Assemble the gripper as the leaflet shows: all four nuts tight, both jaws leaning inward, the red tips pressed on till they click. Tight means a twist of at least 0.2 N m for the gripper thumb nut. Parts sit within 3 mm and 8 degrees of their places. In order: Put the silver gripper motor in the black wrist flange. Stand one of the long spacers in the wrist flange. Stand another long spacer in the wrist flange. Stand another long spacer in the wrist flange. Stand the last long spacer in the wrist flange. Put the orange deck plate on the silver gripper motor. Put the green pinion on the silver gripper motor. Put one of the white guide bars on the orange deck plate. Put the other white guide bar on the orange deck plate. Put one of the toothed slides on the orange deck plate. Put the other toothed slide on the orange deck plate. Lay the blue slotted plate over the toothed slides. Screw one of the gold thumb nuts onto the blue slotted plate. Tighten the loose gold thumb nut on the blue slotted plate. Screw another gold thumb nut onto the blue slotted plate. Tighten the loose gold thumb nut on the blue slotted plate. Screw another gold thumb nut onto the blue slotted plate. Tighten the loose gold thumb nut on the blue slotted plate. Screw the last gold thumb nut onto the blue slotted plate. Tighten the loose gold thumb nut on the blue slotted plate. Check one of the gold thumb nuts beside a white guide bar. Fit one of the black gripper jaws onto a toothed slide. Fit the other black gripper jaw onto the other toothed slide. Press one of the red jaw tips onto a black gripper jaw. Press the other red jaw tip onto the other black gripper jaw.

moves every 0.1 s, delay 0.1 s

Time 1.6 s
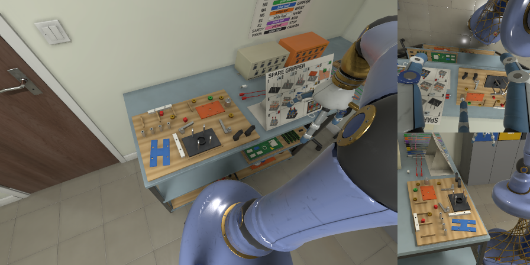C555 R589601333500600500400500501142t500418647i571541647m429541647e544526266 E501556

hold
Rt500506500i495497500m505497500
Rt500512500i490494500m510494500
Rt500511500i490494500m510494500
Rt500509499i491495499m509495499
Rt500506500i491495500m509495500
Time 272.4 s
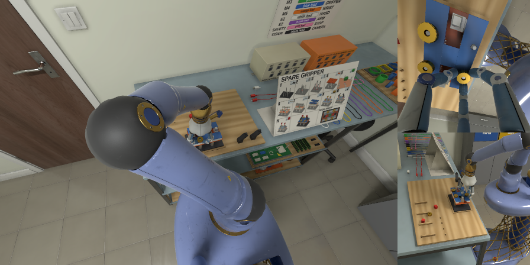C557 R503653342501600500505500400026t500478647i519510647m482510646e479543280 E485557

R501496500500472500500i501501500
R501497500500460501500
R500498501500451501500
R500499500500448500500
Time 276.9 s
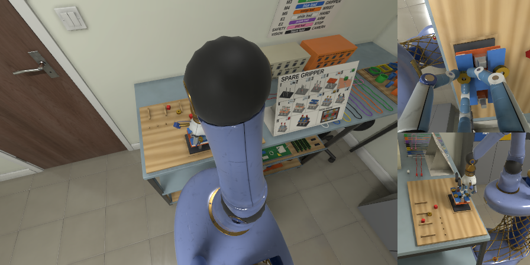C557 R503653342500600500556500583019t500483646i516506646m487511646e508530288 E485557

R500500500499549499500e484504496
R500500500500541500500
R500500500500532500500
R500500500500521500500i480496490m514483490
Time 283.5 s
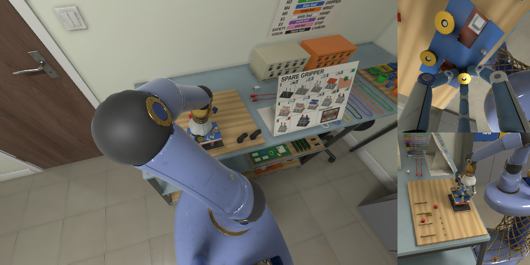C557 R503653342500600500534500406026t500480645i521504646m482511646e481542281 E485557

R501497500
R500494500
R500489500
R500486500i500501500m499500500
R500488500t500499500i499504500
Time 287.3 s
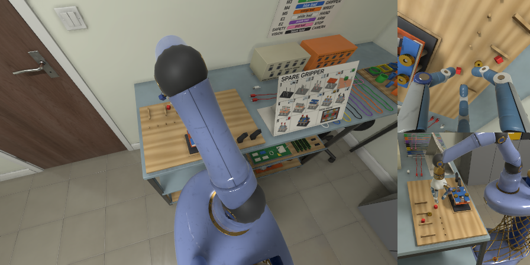C557 R478648387501600499457501590036t500474647i523513647m477513647e494548317 E485557

R491521518501462501500
R492525517500465500500
R492524515500470500500
R493520512500476501500
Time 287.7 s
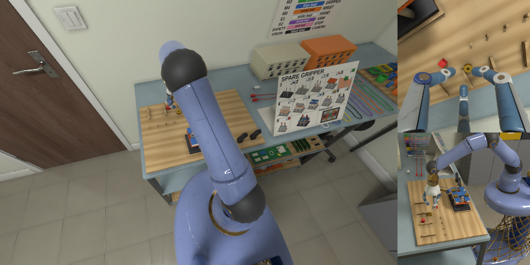C557 R475658395501600499417501556036t500474647i523513647m477513647e494556326 E485557

R496513507501484501500
R498507504501491500500
hold
R500501501500499500500
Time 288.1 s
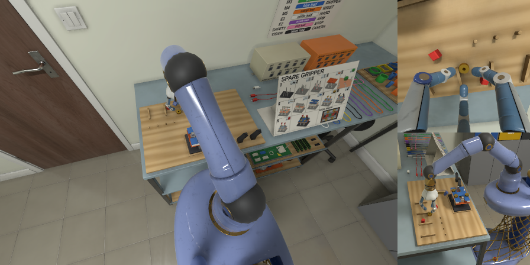C557 R473662397501600500409501542036t500474647i523513647m477513647e494559329 E485557

hold
hold
hold
R499504500
R499509500500499501500
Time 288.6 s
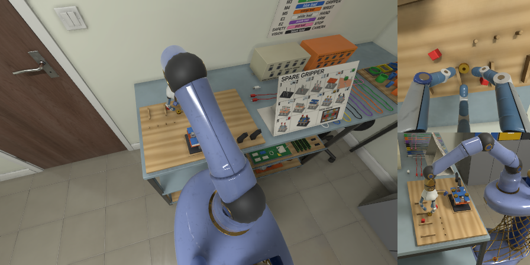C557 R473663397501600500409501541036t500474647i523513647m477513647e494560330 E485557

R499514500
R499516500
R499515500e494507502
R500513500
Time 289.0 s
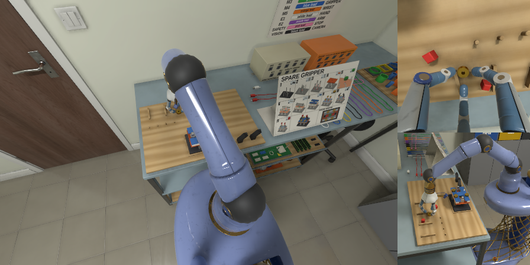C557 R473669397500600499409500541036t500474647i523513647m477513647e493563331 E485557

R500510499
R500506500
hold
hold
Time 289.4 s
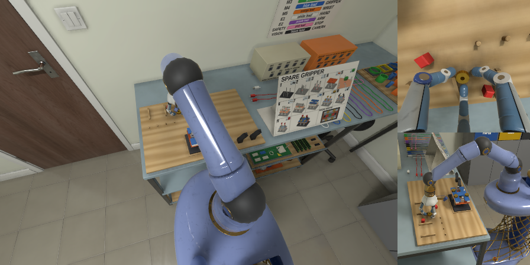C557 R473673397500600500409500541036t500474647i523513647m477513647e492564332 E485557

hold
Rt500505500i495497500m504497500
hold
Rt500505500i495497500m504497500
Rt500505500i495497500m505498500
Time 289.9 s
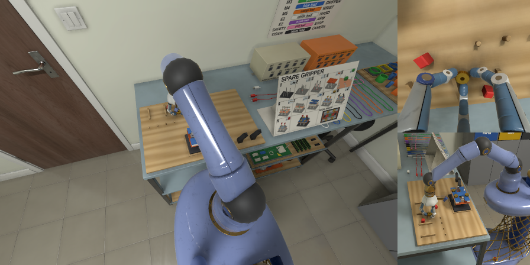C557 R473673397500600500409500541027t500478647i518510647m481511647e492564332 E485557

Rt500505500i495497500m505498500
Rt500505500i495497500m505498500
Rt500502499i496498498m503498498
Rt500507496i490495494m509494495
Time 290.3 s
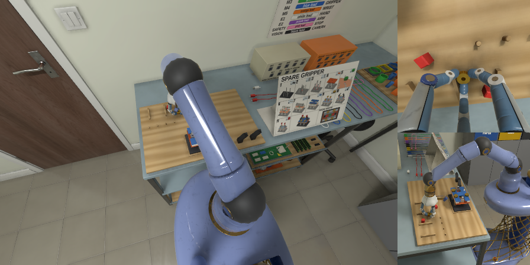C557 R473673397500600500409500541021t500481647i515509648m483510647e492564332 E485557

Rt500512494i485491491m515491491
Rt500514493i484491490m517490490
R500498500t500513494
R500495500i484492491m516490491
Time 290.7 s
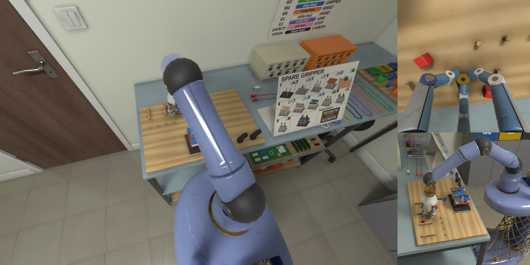C557 R473673397500600500409500541019t500482646i514508646m484510646e492564332 E485557

R501489500
R501483499
R503476496500498500500
R507471491500494500500
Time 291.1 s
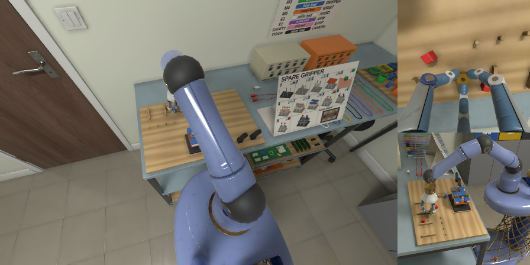C557 R473666396500600500408500540019t500482646i514508646m484509646e494560330 E485557

R514468485500490500500
R520468478500485500500
R526471471500480499500
R531476464500475499500
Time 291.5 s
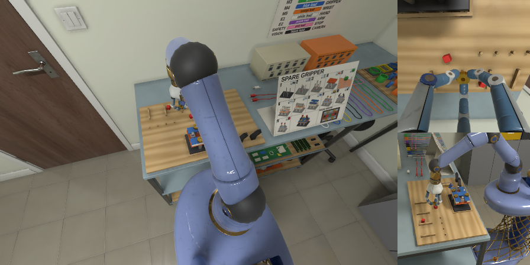C557 R481652387499600501402499518019t500482646i514508646m484509646e502546320 E485557

R534482459499473499500
R536489458499472499500
R537495458499471499500
R536498458499471499500
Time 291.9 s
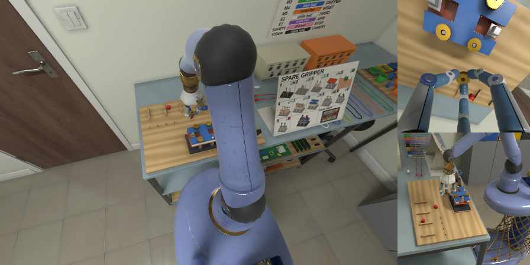C557 R497647370499600501403500477019t500482646i514508646m484509646e514534306 E485557

R535500459499471499500
R535500460499473499500i485491492
R530500465499477499500
R524500472499480499500
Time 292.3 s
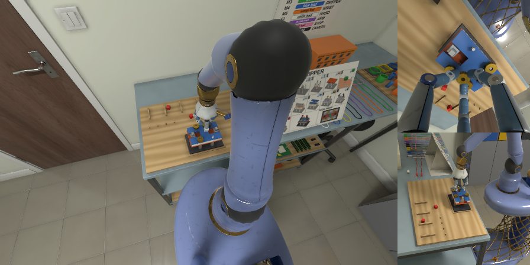C557 R512646353499600501420500440019t500482646i514508646m484509646e524528293 E485557

R517501480499486499500
R511501488499491500500
R506501494499495500500m515489492
R503500497
